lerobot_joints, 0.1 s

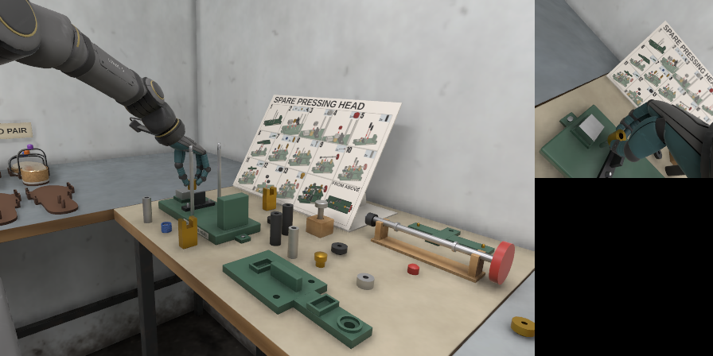R joints -54 50 -21 65 -14 39 54, 550 362 897, 1 1 -100, 100 0 1, 13, tips 13 27 104, 17 53 105, 4 52 105. Torso joints 511. Base. Camera 164 -355 1117, 63 73 -25, 76 -65 3
{"j1.pos": -54.3, "j2.pos": 50.5, "j3.pos": -21.2, "j4.pos": 65.3, "j5.pos": -13.8, "j6.pos": 38.6, "j7.pos": 53.6, "grip.pos": 16, "thumb_x.pos": 13.1, "thumb_y.pos": 27.2, "thumb_z.pos": 103.9, "index_x.pos": 17.3, "index_y.pos": 52.8, "index_z.pos": 105.0, "middle_x.pos": 3.8, "middle_y.pos": 51.9, "middle_z.pos": 104.8, "t1.pos": 511.1, "forward.pos": 0.0, "left.pos": 0.0, "turn_left.pos": 0.0}

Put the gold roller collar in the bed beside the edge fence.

{"j1.pos": -54.3, "j2.pos": 50.7, "j3.pos": -21.2, "j4.pos": 65.4, "j5.pos": -13.9, "j6.pos": 38.3, "j7.pos": 53.8, "grip.pos": 0, "thumb_x.pos": 13.7, "thumb_y.pos": 38.0, "thumb_z.pos": 100.2, "index_x.pos": 16.8, "index_y.pos": 46.1, "index_z.pos": 103.0, "middle_x.pos": 4.0, "middle_y.pos": 48.0, "middle_z.pos": 103.1, "t1.pos": 511.1, "forward.pos": 0.0, "left.pos": -0.1, "turn_left.pos": 0.0}
